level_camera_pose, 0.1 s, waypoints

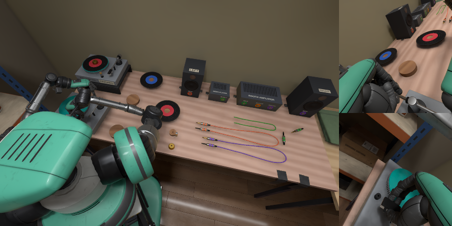R -492 762 481, -5 100 2, -95 -6 32, 13, tips 15 31 124, 24 58 125, 6 58 125, -10 43 56, -22 41 51. L -447 761 628, 34 94 -8, -81 25 -52, 0, tips 21 -44 80, 18 -48 125, 6 -44 75, -10 -40 66, -22 -39 60. Base. Camera 913, 1 84 55, 100 -1 0
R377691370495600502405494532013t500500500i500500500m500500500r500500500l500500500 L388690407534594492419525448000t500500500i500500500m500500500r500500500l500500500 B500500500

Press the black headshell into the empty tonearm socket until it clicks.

R378691370494600502405494532000t502519493i498491497m499490495r499500500 L389690407534594492418525448000 B500499499
